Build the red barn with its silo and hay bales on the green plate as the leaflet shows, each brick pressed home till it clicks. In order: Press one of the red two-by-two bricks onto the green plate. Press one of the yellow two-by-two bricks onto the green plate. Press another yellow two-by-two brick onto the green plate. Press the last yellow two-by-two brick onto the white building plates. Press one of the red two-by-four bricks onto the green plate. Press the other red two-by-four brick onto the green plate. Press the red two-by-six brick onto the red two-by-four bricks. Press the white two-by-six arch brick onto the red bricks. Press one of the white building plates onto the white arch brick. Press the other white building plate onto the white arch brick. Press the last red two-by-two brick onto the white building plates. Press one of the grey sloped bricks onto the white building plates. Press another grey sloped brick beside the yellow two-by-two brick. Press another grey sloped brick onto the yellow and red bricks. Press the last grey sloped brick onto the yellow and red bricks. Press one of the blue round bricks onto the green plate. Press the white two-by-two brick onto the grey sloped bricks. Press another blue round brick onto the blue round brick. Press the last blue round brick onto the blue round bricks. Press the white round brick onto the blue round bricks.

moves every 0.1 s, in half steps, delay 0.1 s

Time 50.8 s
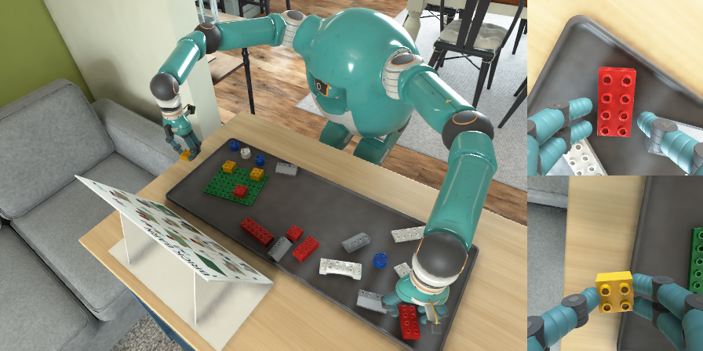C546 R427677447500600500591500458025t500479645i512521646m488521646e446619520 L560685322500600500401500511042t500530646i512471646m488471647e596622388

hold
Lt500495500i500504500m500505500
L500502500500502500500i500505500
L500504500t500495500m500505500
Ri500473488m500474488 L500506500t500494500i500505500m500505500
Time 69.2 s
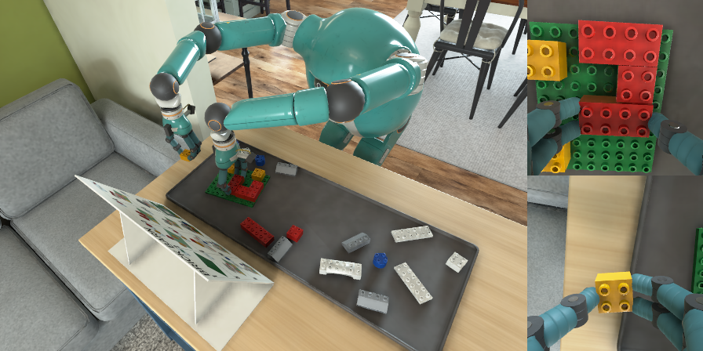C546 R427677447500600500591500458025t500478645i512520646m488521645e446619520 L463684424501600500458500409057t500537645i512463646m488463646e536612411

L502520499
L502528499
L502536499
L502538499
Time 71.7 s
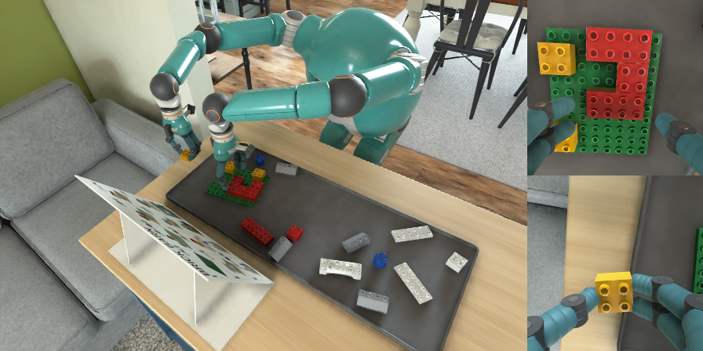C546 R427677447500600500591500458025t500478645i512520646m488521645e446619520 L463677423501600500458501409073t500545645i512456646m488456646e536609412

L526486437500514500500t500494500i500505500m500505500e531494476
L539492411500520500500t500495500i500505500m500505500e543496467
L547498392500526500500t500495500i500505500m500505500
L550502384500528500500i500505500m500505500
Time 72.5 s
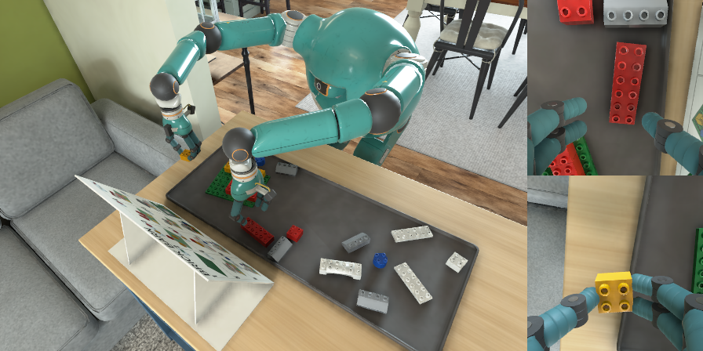C546 R427677447500600500591500458025t500478645i512520646m488521645e446619520 L479676385500600501432501427050t500533645i512467647m488467646e552612400

L509512479
L502504495499502498500t500506501
hold
L498502501
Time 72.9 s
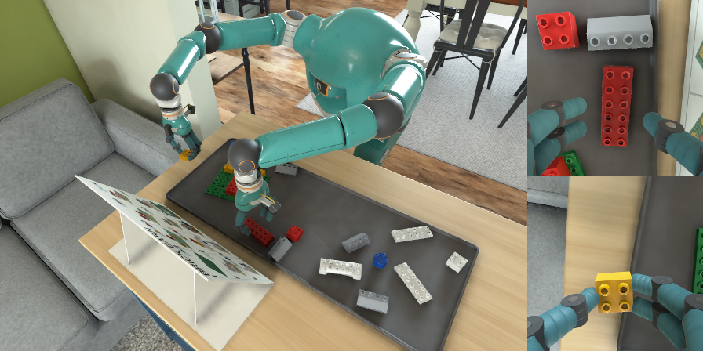C546 R427677447500600500591500458025t500478645i512520646m488521645e446619520 L480678381500600500430500429051t500535645i512466646m488466646e553614398

hold
L500504500t500496500i500504500m500504500
L496520502t500495500i500505500
L493538503t500495500m500505500
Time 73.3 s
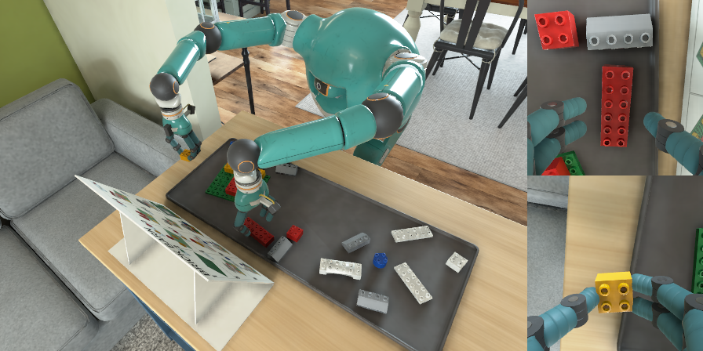C546 R427677447500600500591500458025t500478645i512520646m488521645e446619520 L480679381500600500430500429050t500534646i512467647m488467646e553614398

L493538503t500495500i500505500m500504500
L499528503t500495500i500505500m500504500
L500516500t500495500i500505500m500504500
Lt500495500i500505500m500504500
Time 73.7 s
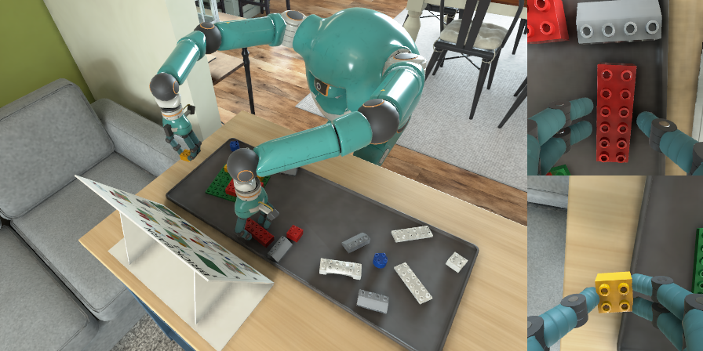C546 R427677447500600500591500458025t500478645i512520646m488521645e446619520 L479686382501600500430501429038t500528646i512473647m488472646e552618398

L500502500t500495500i500505500m500504500
Lt500495500i500505500m500504500
Lt500495500i500505500m500504500
Lt500500499i500499500m500504501
Lt500498499i500501499m500500501
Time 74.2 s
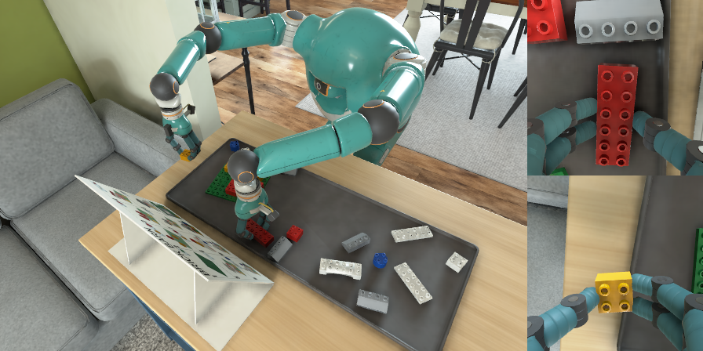C546 R427677447500600500591500458025t500478645i512520646m488521645e446619520 L479686382500600500430500429029t500523646i512477647m488477646e552618398

Lt500485494i500511496m500509497
L500500500t500473489i500521493m500518493
L500492500t500467483i500527489m500525489
L500480500
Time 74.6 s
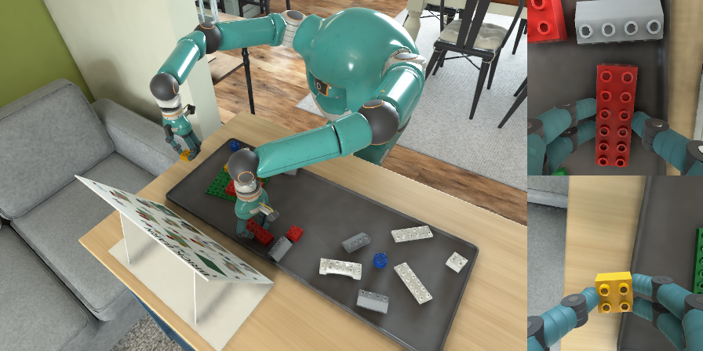C546 R427677447500600500591500458025t500478645i512520646m488521645e446619520 L479686382501600500430501429026t500521645i512478646m488478646e552618398

L499464503501498502500i500527489m500525489
L496454510501496502500t500469484
L490460532500492500500
L482476557499484498500e485474515
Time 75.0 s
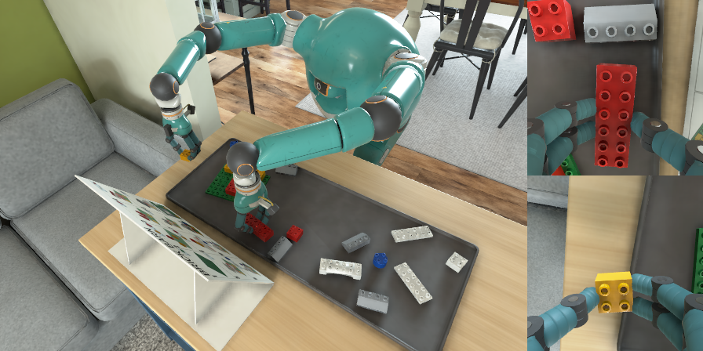C546 R427677447500600500591500458025t500478645i512520646m488521645e446619520 L479680383500600500431500428025t500520645i512478646m488478646e552615398

L472484585499476498500
L465486605499470498500
L465488609502470499500
L469492597502472499500
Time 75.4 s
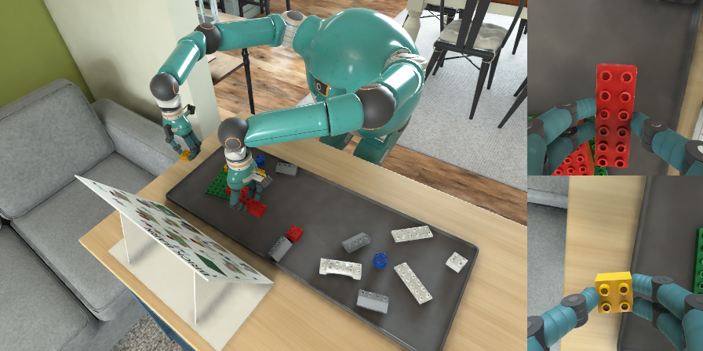C546 R427677447500600500591500458025t500478645i512520646m488521645e446619520 L474675400501600500443501418025t500520645i512478646m488478646e548610403

L477502570502480499500
L486510545500488500500
L493510520500494500500
hold
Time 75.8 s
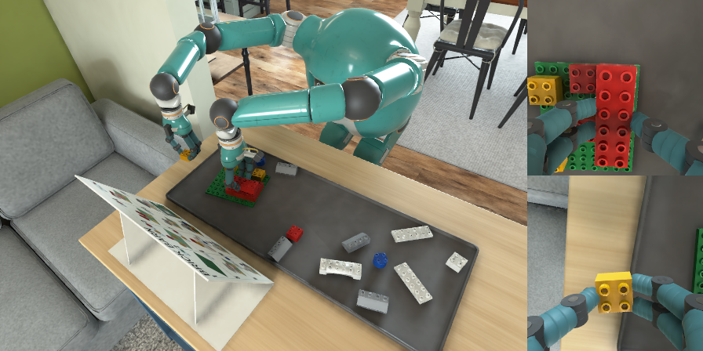C546 R427677447500600500591500458025t500478645i512520646m488521645e446619520 L469675416502600501457501410025t500520645i512478646m488478646e542608407

hold
hold
L499510498504500498500
L498520496505498496500
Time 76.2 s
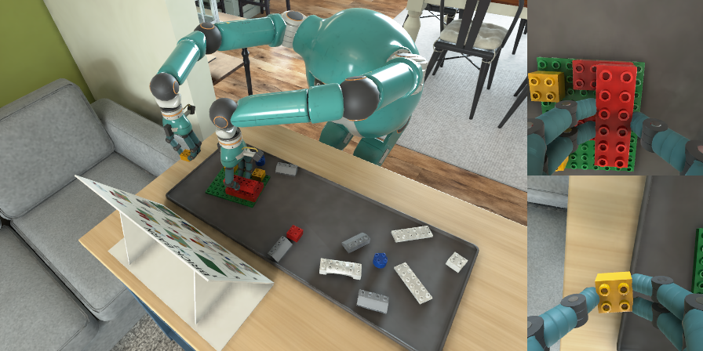C546 R427677447500600500591500458025t500478645i512520646m488521645e446619520 L469676417502600501458502409025t500520645i512478646m488478646e542608407

L498520496
L499514498502500499500
hold
hold
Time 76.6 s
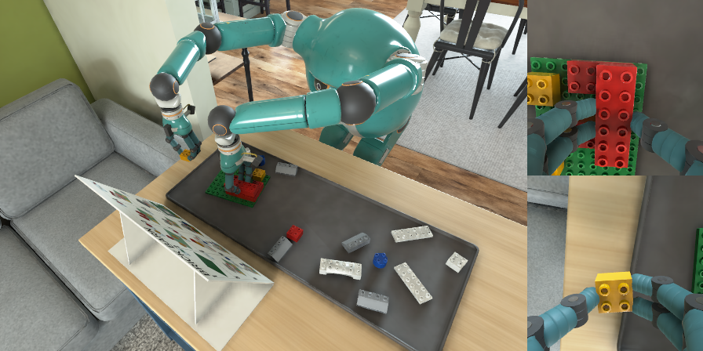C546 R427677447500600500591500458025t500478645i512520646m488521645e446619520 L468680416503600503458505409025t500520645i512478646m488478646e541611407

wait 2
L500510500
L500520500
Ri500473487 L500532500
L500542500
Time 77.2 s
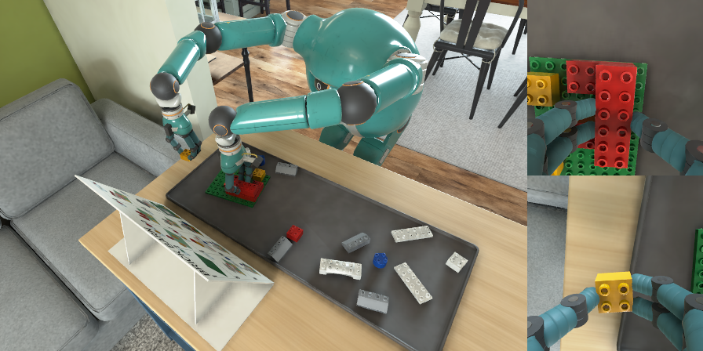C546 R428676448500600500591500458025t500478645i512520646m488521645e446619520 L468680416502600503458504409025t500520644i512478646m488478646e541611407

L502544499
L502544499
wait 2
L501530502
L501522502
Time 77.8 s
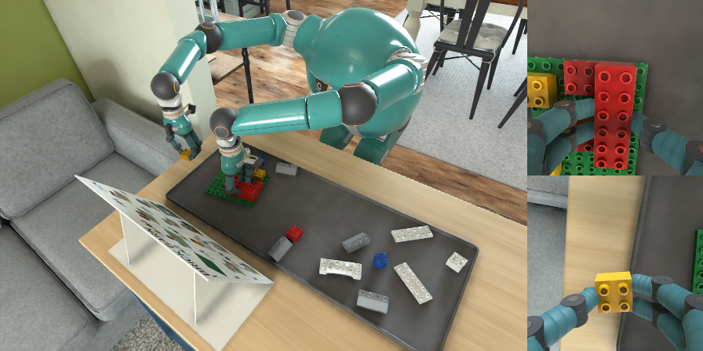C546 R428676448500600500591500458025t500478645i512520646m488521645e446619520 L468681416502600503458504409025t500519644i512478646m488478645e541612407

L501520502
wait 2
L501510502t500484494i500514496m500513496
L501502502t500499500i500501500m500501500
L500498500t500501500i500499500m500499500
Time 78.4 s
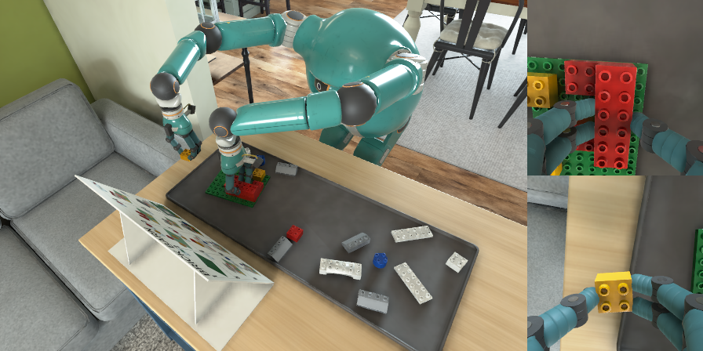C546 R428677447500600500591500458025t500478645i512520646m488521645e446619520 L468681416503600503458504409025t500520644i512478646m488478645e541612407

L502494499t500502500i500497500m500497500
L511482489500506500500t500503500i500497500m500497500
L524470475500516500500t500509500i500492500m500492500e528478489
L548470452500530500500t500518501i500483500m500484501
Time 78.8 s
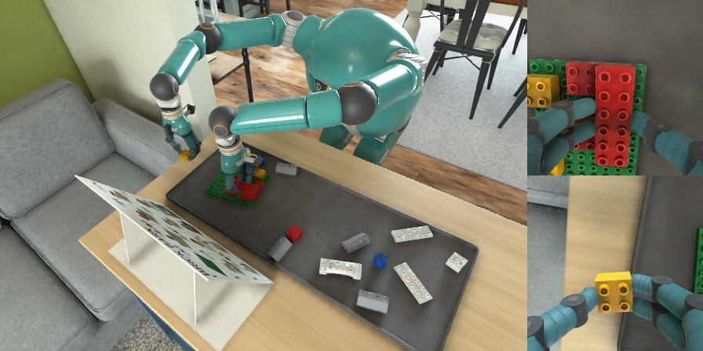C546 R427677447500600500591500458025t500478645i512520646m488521645e446619520 L469679415504600503457505410032t500523644i512474646m488474646e542611407

L569474431498542501500t500525501i500477500m500477501
L584480416498552501500t500528500i500473500m500473500
L590484409500556500500t500525500i500477500m500476500
L594490407500558500500
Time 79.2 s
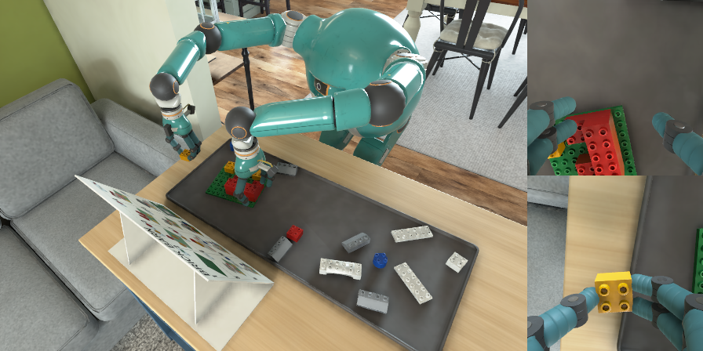C546 R427677447500600500591500458025t500478645i512520646m488521645e446619520 L483673401503600501432503426078t500547646i512453647m488453647e556608399

L594494407501558502500
L593498406501558502500e586504478
L593502406500560500500
L592506408500560500500
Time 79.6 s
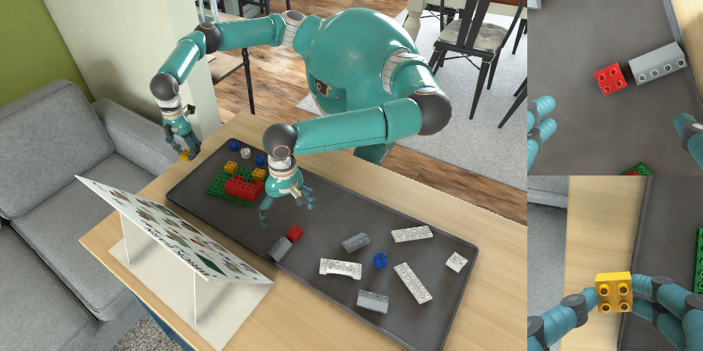C546 R427677447500600500591500458025t500478645i512520646m488521645e446619520 L502671381502600500408502461108t500563646i512438647m488438647e576609392

L592512408500558500500
L585516413501554502500
L577520423501550502500
L557524444500536500500
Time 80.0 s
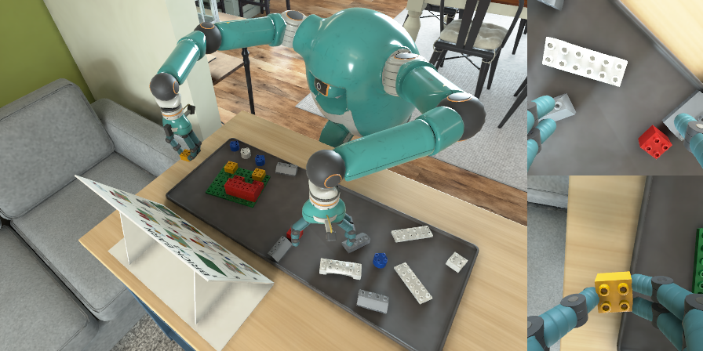C546 R427677447500600500591500458025t500478645i512520646m488521645e446619520 L522674361500600500400500503108t500563646i512438647m488437647e591612390

L536526466500522500500
L515518483500512500500
hold
hold
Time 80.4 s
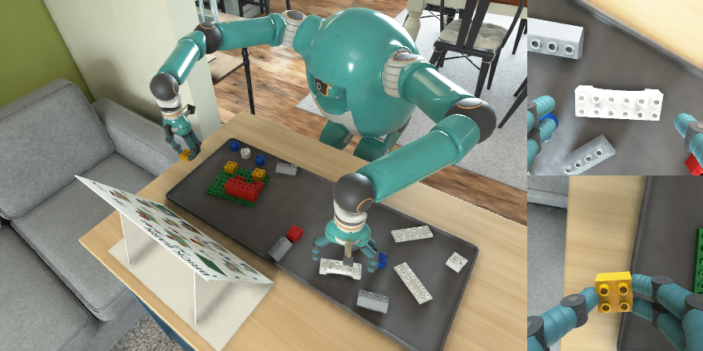C546 R427677447500600500591500458025t500478645i512520646m488521645e446619520 L530678352500600500402500522108t500563646i512438647m488437647e595615389

hold
hold
L494516502m500500499
L493532505499498498500e491502499
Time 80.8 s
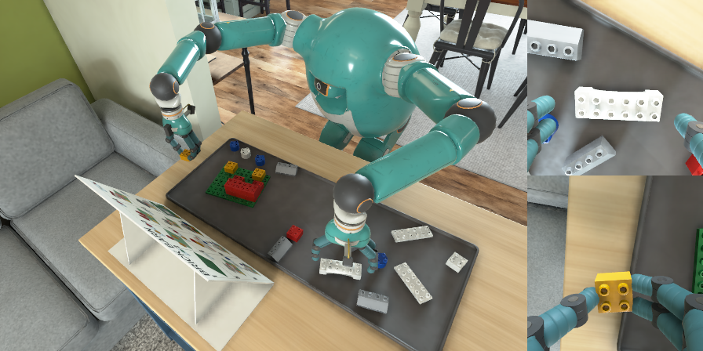C546 R427677447500600500591500458025t500478645i512520646m488521645e446619520 L530678352500600500403500522108t500563646i512438647m488437647e595615389

L495534504
L496524502
L500514500
hold
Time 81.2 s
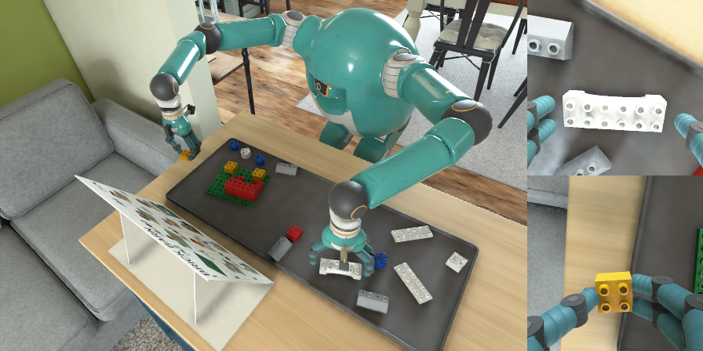C546 R427677447500600500591500458025t500478645i512520646m488521645e446619520 L529684352501600500402501521109t500563646i512438647m488438646e594616389

hold
hold
L501502497500502500500t500495500i500505500m500506500
L501504497499502503500
L499504498i500505500m500506500
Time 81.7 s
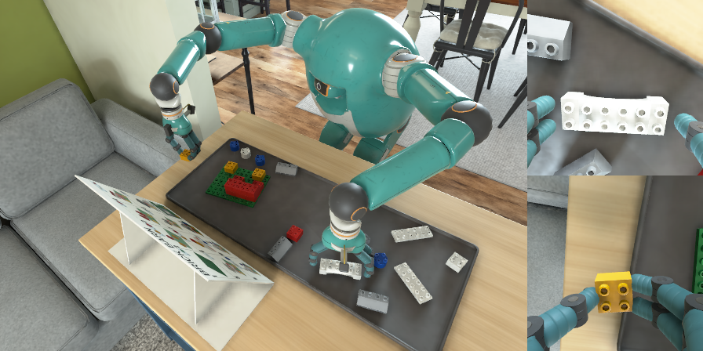C546 R427677447500600500591500458025t500478645i512520646m488521645e446619520 L529685352501600500402501522107t500563646i512439647m488439646e594616389

L500504500t500497500i500505500m500506500
Li500505500m500506501
Lt500498500i500505500m500506501
Lt500497500i500505500m500506500
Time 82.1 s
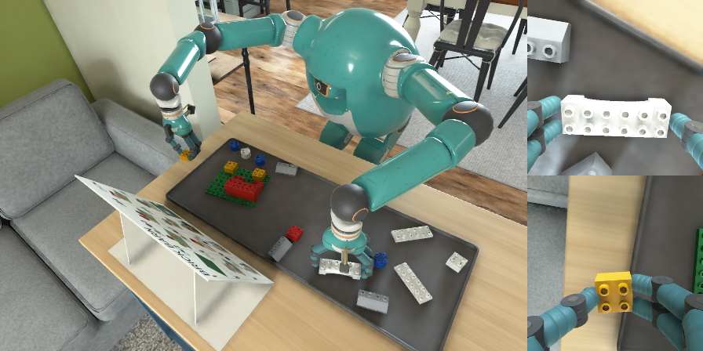C546 R427677447500600500591500458025t500478645i512520646m488521645e446619520 L529686352500600499403500522095t500558646i512445647m488446646e594616389

Lt500501500i500505500m500501500
Rt500531485i500474488m500476490 Lt500493501m500505501
Lt500478500i500515500m500515500
L500498500t500463497i500525499m500526498
